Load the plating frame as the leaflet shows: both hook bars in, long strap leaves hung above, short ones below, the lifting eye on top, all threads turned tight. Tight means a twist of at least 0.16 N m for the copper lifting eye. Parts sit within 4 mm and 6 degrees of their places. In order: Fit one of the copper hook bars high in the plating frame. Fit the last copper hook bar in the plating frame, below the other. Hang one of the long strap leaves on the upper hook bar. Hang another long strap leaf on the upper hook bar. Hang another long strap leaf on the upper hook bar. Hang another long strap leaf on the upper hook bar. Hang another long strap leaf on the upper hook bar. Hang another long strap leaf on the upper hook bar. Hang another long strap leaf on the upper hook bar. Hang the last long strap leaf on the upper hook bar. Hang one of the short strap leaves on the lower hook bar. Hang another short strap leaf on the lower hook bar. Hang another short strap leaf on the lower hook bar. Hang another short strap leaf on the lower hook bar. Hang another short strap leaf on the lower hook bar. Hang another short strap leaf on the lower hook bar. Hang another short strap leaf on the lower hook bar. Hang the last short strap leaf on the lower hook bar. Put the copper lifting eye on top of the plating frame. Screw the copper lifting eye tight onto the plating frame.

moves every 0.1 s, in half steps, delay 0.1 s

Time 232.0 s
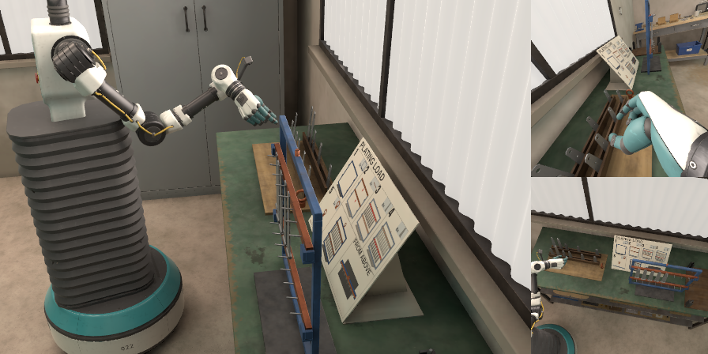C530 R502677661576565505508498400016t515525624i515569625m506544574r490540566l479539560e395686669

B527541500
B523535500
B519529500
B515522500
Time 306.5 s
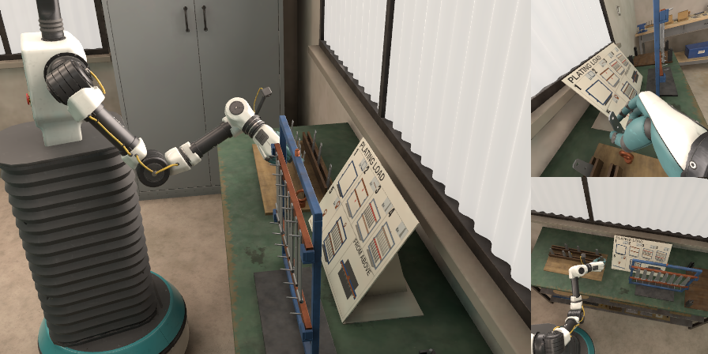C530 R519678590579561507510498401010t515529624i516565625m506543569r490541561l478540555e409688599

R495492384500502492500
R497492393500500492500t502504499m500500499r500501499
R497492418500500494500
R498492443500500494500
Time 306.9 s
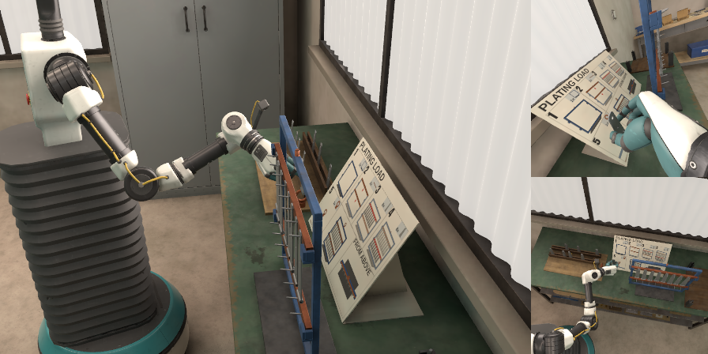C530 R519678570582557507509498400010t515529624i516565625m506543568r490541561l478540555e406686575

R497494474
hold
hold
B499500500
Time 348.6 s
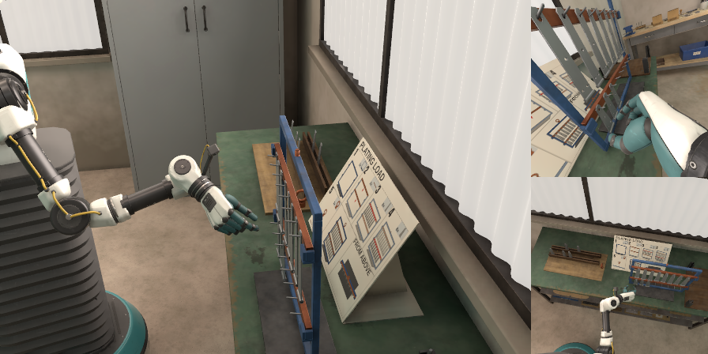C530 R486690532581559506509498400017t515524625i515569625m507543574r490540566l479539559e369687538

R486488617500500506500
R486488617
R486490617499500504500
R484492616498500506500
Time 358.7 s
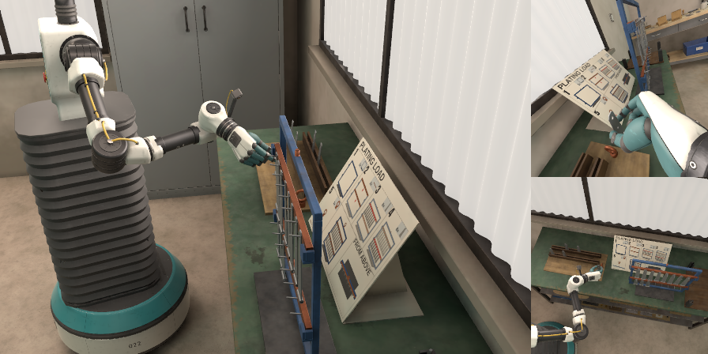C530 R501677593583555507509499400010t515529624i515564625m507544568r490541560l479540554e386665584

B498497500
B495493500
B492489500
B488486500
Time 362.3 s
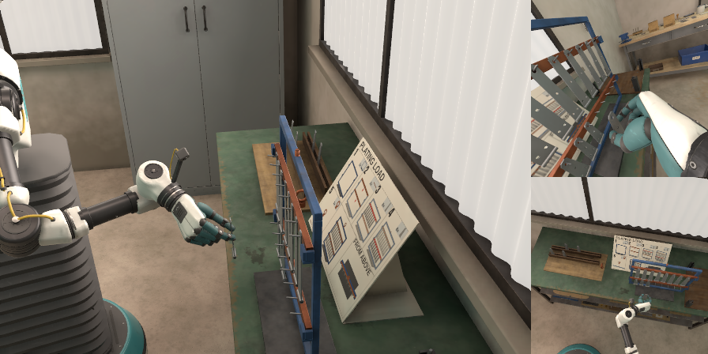C530 R474677500583555507509499400010t516529624i515564625m507544568r490541560l479540554e358665492

hold
R515506492
R533520481t499504499
R552536467
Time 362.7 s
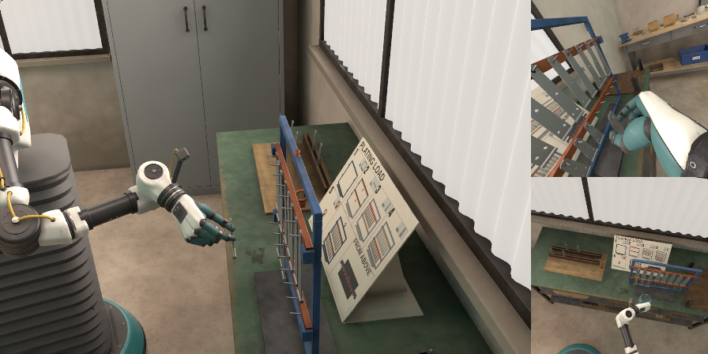C530 R474678500583555507509498400010t516529624i515564625m507544568r490541560l479540554e359666493

R562542460499500502500
R567546457
R568544460
R561534472
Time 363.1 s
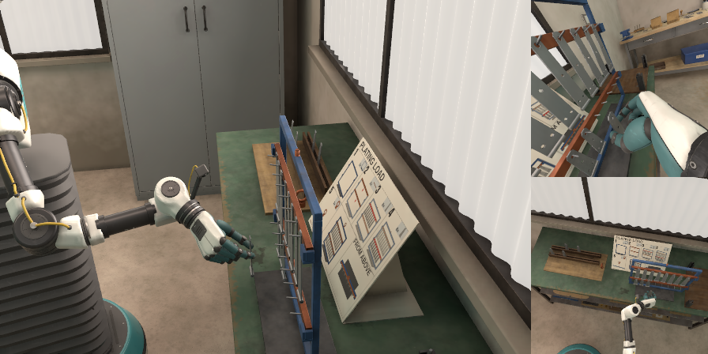C530 R486686492583556507509499400010t515529624i515564625m507544568r490541560l479540554e365674503

R550520488
R530508498
R514500502
hold
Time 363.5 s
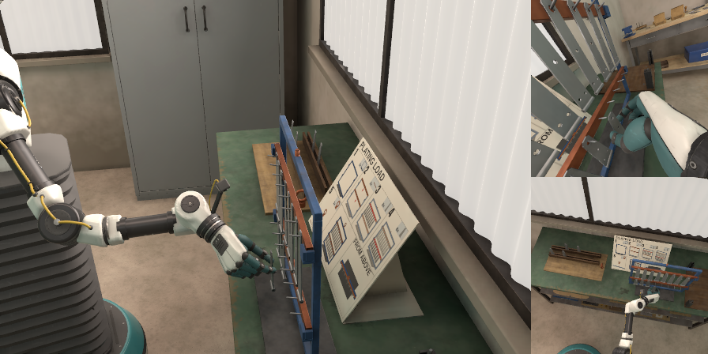C530 R497692488583556507509499400010t515529624i515564625m507544568r490541560l479540554e374676514

hold
hold
R498496501
hold
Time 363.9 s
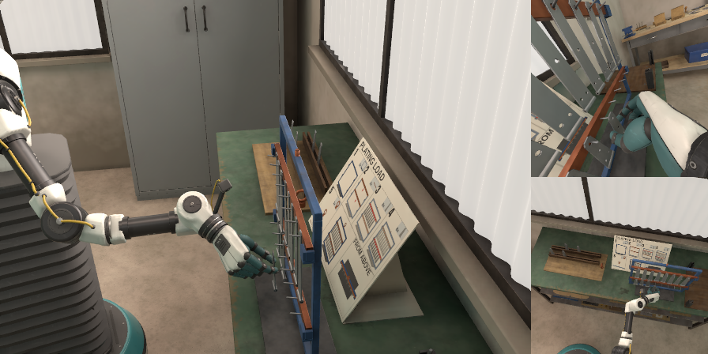C530 R497692488583556507509498400010t515529624i515564625m507544568r490541560l479540554e375676514

hold
hold
hold
hold
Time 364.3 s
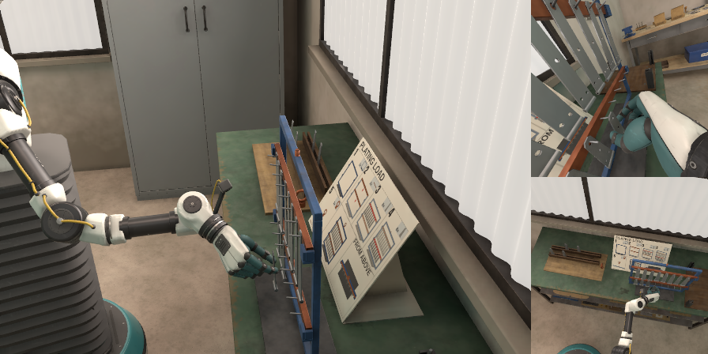C530 R497692488583556507509499400010t515529624i515564625m507544568r490541560l479540554e375676514

R496494501
hold
hold
Rt502504500
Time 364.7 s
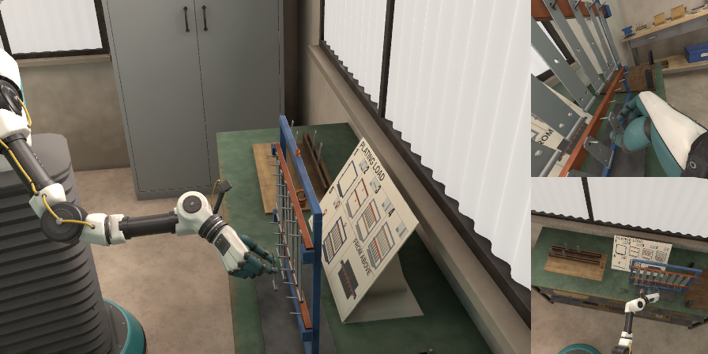C530 R497692488583556507509498400010t515529624i515564625m507544568r490541560l479540554e375676514

hold
hold
R504494501
R510496503
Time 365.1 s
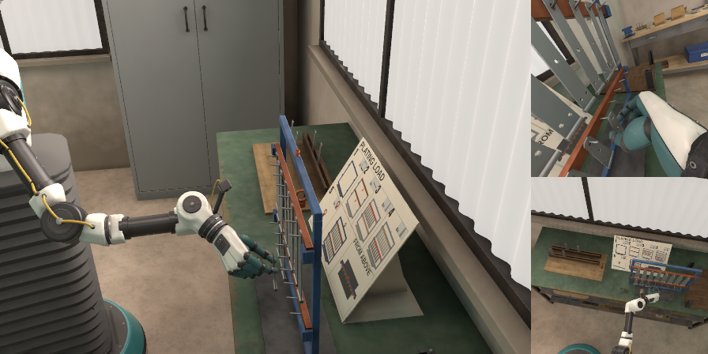C530 R497692488583556507509498400010t516529625i515564625m507544568r490541560l479540554e375676514

R513498504
R513500504t499504499
R514498502
R511498503
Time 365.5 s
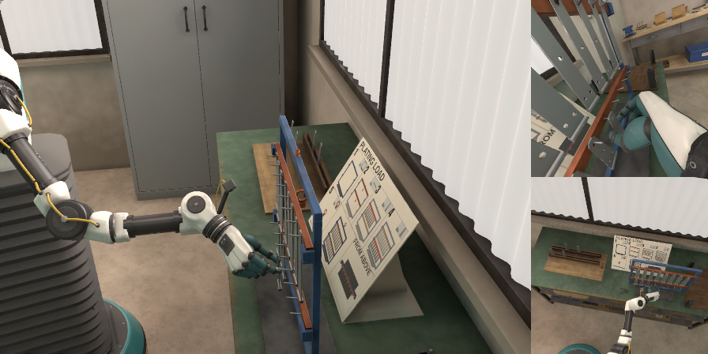C530 R500692489583556507509499400010t516529625i515564625m507544568r490541560l479540554e378676517

R506498502
R501496502
R498494501500500500500
hold
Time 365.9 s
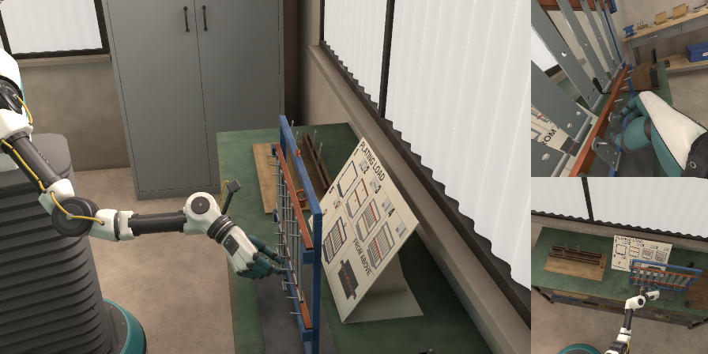C530 R502693489583556507509499400010t515529624i515564625m507544568r490541560l479540554e380676519

hold
hold
R508500500
R516502503
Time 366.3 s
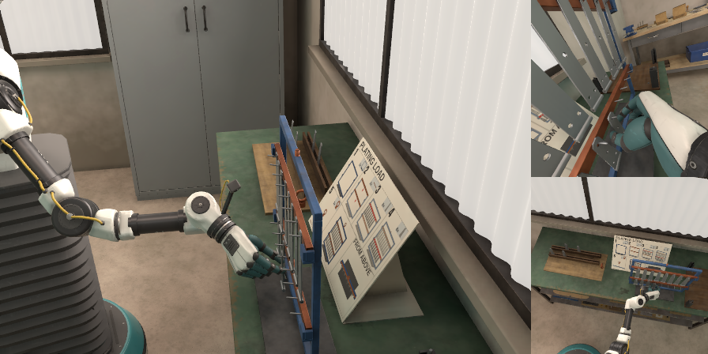C530 R502693489583556507509499400010t515529624i515564625m507544568r490541560l479540554e380675519

R513502504
hold
R498496501
hold
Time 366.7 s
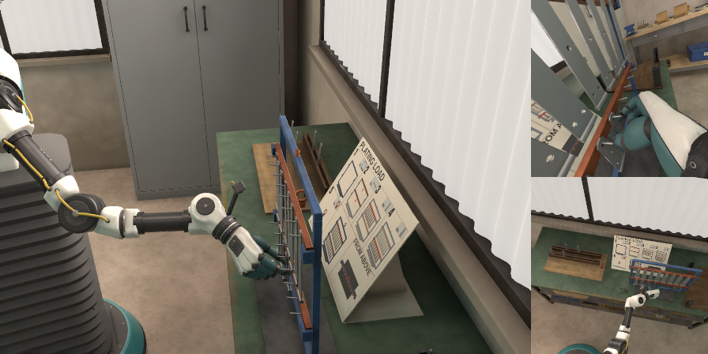C530 R505694489583556507509499400010t515529624i515564625m507544568r490541560l479540554e383675522

hold
Rt500502500i500498500
Rt500501500i500500501
Rt500498500i500502500
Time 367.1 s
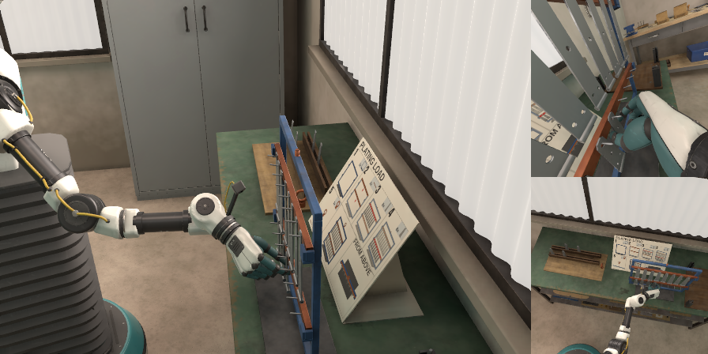C530 R505694489583556507509499400010t515529624i515564625m507544568r490541560l479540554e383675522

Rt500496500i500504500
Ri500503499
Rt500497500m500500502r500500501l500500501
Rr500500502l500499502
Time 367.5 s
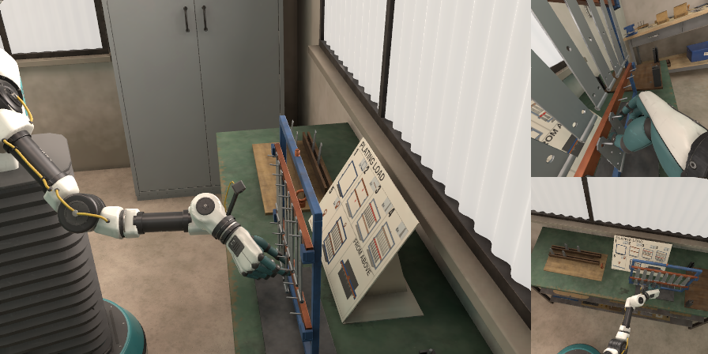C530 R505694489583556507509499400015t514526625i515568626m507544568r490541560l479540554e383675522

Rm500500502r500500503l500499504
R486494498m500500502l501499503
R468490497m500500502r500500502l500500502
R445488496m500500502r500500502l500500502
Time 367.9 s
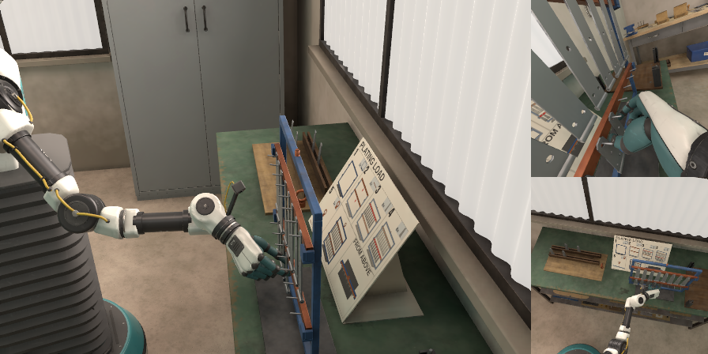C530 R504694489583556507509499400016t514524625i515569625m507543570r490541563l479539558e382675522

R429484500m500500502
R432484524499500502500m499500502
R453486561r500499501
R472490594501500504500m500500501
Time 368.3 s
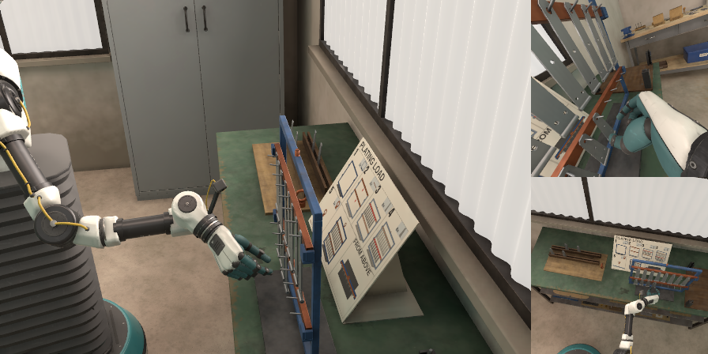C530 R493692489583556506509498400016t514524625i515569625m507543573r490541565l478539560e371677511

R481492613500500506500
R484490616
R484488616499500504500
R482490616499500504500
